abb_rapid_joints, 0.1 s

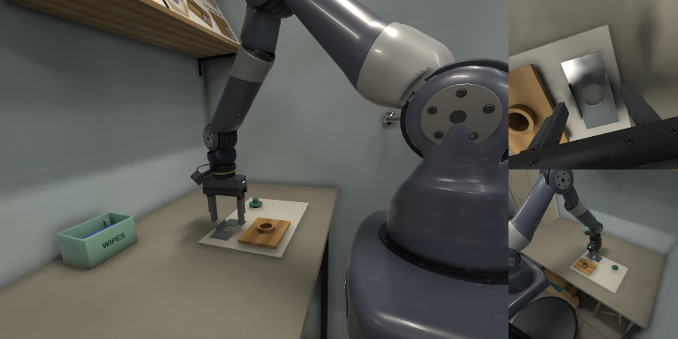R joints 16 54 86 0 40 69, 512 -134 41, -1 0 -100, 100 9 -1, 74. Torso joints 550. Base. Camera 145 383 321, 46 -86 -23, -89 -46 -5
MoveAbsJ [16.5,54.4,85.6,0.0,40.3,68.5], vmax, fine, tool0;
g_MoveTo 73.6;
Set_torso [550.3];
Set_base [0.0,0.0,0.0];

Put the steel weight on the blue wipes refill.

MoveAbsJ [16.7,56.0,85.3,-0.1,38.8,68.3], vmax, fine, tool0;
Set_base [-0.1,0.0,0.0];
